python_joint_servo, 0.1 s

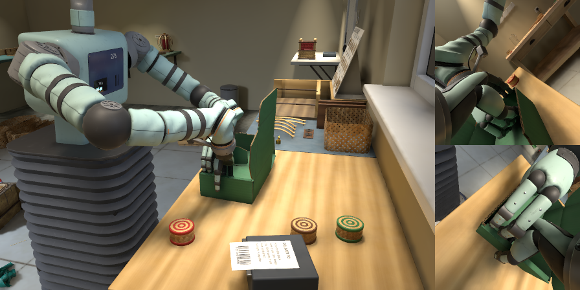R joints 69 44 -70 92 101 -78 1, 475 -103 834, -6 -34 -94, 15 92 -35, 26, tips 13 18 104, 17 56 105, 3 56 105. L joints 51 28 -52 91 108 -53 -35, 434 -76 871, -2 -43 -90, 4 90 -43, 31, tips 13 -18 105, 18 -62 105, 3 -61 105. Torso joints 246. Base. Camera 702 -930 1279, -25 90 -35, 96 26 -2
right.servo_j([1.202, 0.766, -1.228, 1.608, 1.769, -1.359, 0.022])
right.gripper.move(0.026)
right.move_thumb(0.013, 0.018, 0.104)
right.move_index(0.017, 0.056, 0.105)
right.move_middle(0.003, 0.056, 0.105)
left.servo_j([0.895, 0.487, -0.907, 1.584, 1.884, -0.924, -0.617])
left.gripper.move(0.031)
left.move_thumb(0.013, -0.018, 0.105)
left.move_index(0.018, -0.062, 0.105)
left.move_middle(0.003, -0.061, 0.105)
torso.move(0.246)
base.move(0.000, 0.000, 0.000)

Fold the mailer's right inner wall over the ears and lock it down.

right.servo_j([1.203, 0.766, -1.227, 1.605, 1.772, -1.359, 0.018])
right.gripper.move(0.023)
right.move_thumb(0.013, 0.021, 0.104)
right.move_index(0.018, 0.057, 0.106)
left.servo_j([0.899, 0.480, -0.924, 1.569, 1.860, -0.927, -0.612])
left.gripper.move(0.016)
left.move_index(0.018, -0.051, 0.104)
